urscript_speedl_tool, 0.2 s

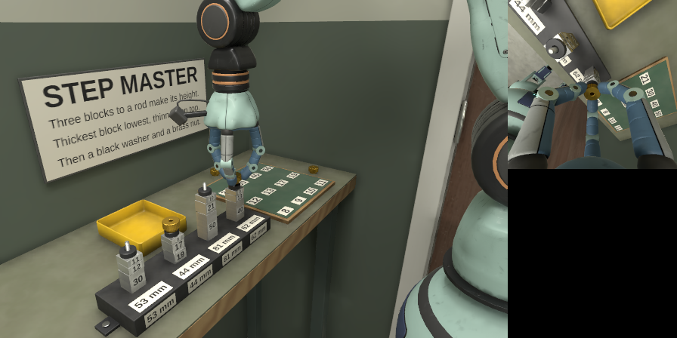R -37 247 577, 0 100 0, 15 0 99, 19, tips 0 -18 146, 15 9 146, -15 9 146. Base. Camera 354, 0 38 92, 100 1 0

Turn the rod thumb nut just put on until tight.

speedl(in_tool([-0.001, 0.004, 0.000, 0.00, -0.01, 2.26]), a=5)
rq_move(247)
set_thumb([0.000, 0.000, 0.000])
set_index([0.000, 0.000, 0.000])
set_middle([0.000, 0.000, 0.000])
set_base([0.000, 0.000, 0.00])
